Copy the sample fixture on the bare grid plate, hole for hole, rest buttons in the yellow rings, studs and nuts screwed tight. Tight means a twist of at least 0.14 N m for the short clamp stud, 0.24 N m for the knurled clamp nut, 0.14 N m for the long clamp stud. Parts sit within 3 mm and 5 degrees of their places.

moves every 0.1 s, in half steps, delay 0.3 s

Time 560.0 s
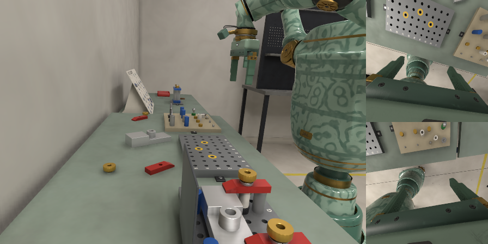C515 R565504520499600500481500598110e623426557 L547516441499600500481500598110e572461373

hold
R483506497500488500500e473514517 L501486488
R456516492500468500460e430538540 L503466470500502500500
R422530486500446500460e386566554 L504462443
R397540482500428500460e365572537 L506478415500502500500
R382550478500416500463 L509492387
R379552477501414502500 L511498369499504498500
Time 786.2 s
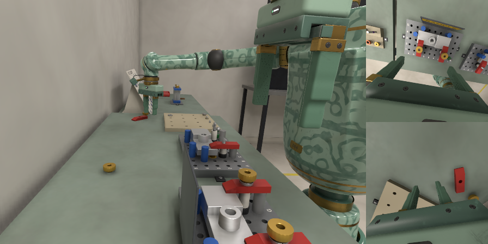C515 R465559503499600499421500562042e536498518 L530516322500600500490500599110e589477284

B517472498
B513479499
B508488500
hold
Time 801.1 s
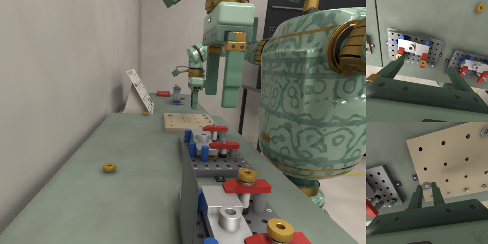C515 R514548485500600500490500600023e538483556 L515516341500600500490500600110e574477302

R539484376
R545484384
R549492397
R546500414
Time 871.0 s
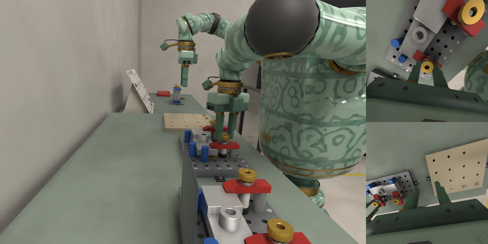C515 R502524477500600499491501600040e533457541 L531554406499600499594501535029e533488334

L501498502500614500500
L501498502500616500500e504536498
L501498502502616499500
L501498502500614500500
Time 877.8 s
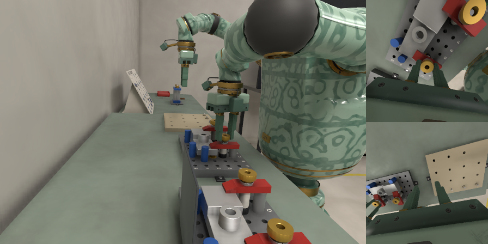C515 R502524477500600499491501600040e533457541 L532554405500600499594501535030e533487335

L501500502500614500500e504536498
L501498502502616499500
L501498502502614499500
L501498502502612499500
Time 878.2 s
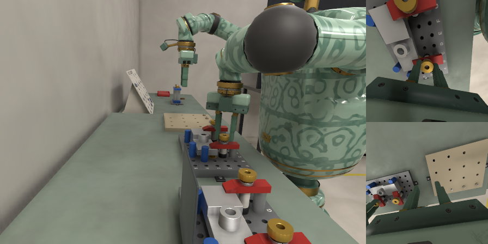C515 R502524477500600499491501600040e533457541 L532554406499600499589500454029e533493334

L501498502500614500500e505536502
L501498502500616500500
L501498502502616499500
L501498502502616499500
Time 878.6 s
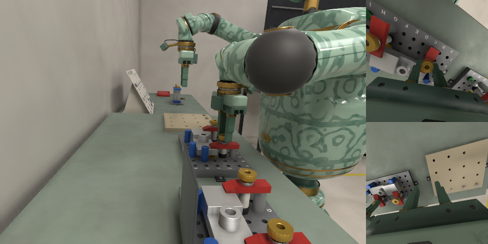C515 R502524477500600499491501600040e533457541 L532554406499600499526499404029e534500334

L501498502500614500500
L501498502502614499500e509538505
L501498502502614499500
L501498502500616500500
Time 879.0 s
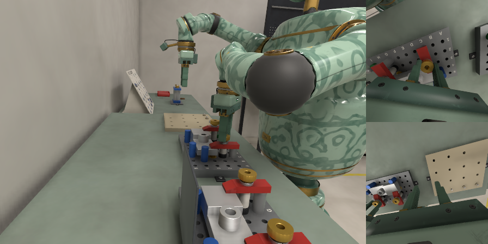C515 R502524477500600499491501600040e533457541 L532554405499600499446499416029e535507334

L501498502502614499500e511538508
L499498503502616499500
L499498503502616499500
L499498503502614499500e515540513
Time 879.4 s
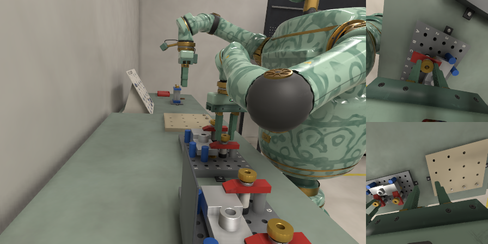C515 R502524477500600499491501600040e533457541 L532554405499600499401499483029e537514336

L499498503502588499511
L499498503502546499500
hold
hold
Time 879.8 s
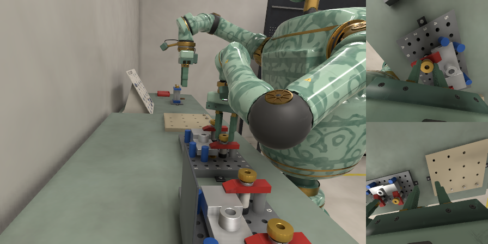C515 R502524477500600499491501600040e533457541 L532554405499600499420500560030e539522338

L502500499500474500500
L502500499500430500500
L502498499500398500500
L502498499500386500500e489466490
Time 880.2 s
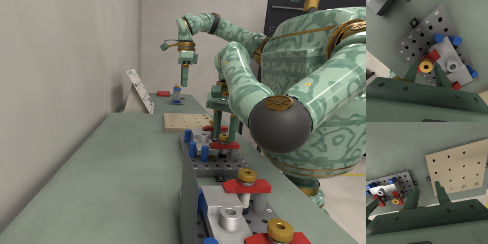C515 R502524477500600499491501600040e533457541 L531554406500600500427500568040e540524339

L502498499500386500500
L503498501500384500500
L500498500500386500500e492466493
L500500500500386500500
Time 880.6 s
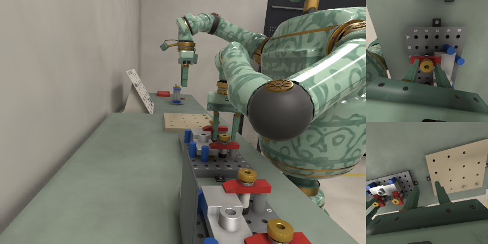C515 R502524477500600499491501600040e533457541 L532554406499600500400500503040e538518336

L500500500500386500500
L502498499500386500500
L502498499500386500500e494470496
L500498500500386500500
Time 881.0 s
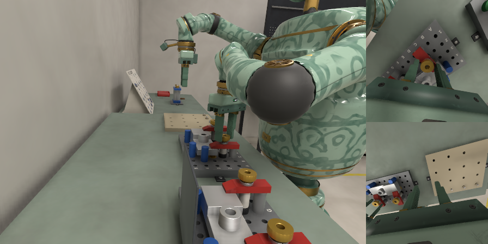C515 R502524477500600499491501600040e533457541 L532554406499600500431499428040e536511335

L501500502500386500500
L503498501500384500500
L502498499500384500500e496472500
L502498499500386500500
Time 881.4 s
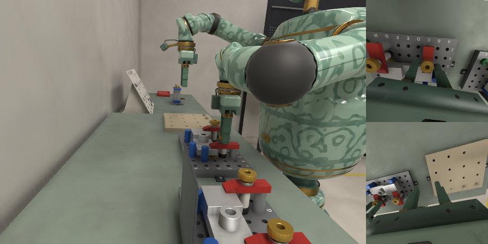C515 R502524477500600499491501600040e533457541 L531554406499600500506500400040e535504334

L500500500499386498500
L500500500499386498500
L500498500500386500500e498472501
L503498501500384500500
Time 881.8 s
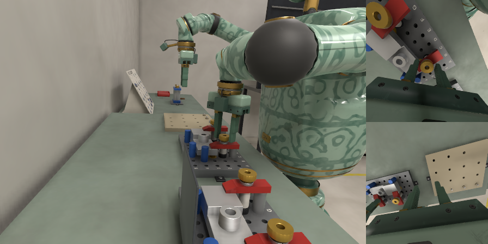C515 R502524477500600499491501600040e533457541 L532554406499600500578501438040e534497334

L503500501500386500500
L500500500500384500500
L500498500500386500500e498474505
L502498499500386500500
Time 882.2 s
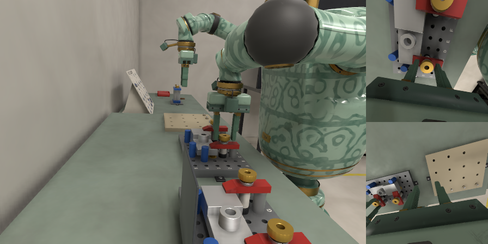C515 R502524477500600499491501600040e533457541 L532554406499600500599501517040e533491334

L502498499500386500500
L502498499500386500500
L500498500500384500500
L500500500500386500500e499476507
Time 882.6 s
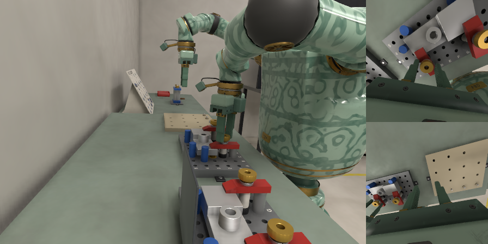C515 R502524477500600499491501600040e533457541 L532554406499600500554501584040e532484335

L500500500500412500500
L502500499500456500500
hold
L503498501
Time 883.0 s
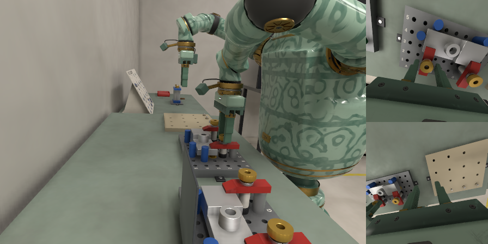C515 R502524477500600499491501600040e533457541 L531554406499600499476500597040e532478337

L501498502500500500500
hold
hold
L502500499500500500460
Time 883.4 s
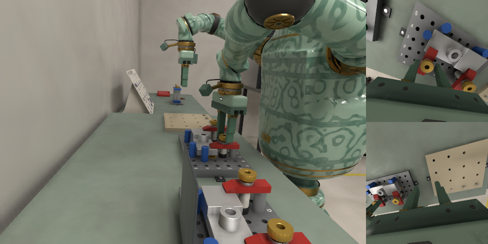C515 R502524477500600499491501600040e533457541 L532554406499600500466500594040e532477337

hold
hold
hold
L500500500502526499500
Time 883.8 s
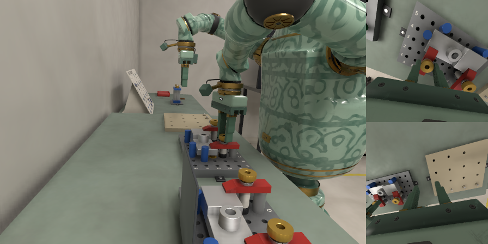C515 R502524477500600499491501600040e533457541 L532554406499600499465500594031e532477337

L500500500502570499500
L501500502500602500500
L501500502501612502500
L501500502502614499500e502536490
L501500502502614499500
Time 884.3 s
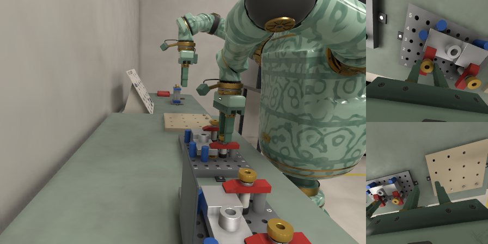C515 R502524477500600499491501600040e533457541 L532554406500600500488500599031e532478337

L501500502502614499500
L501500502503614501500
L501498502502614499500
L501498502502616499500e505536496
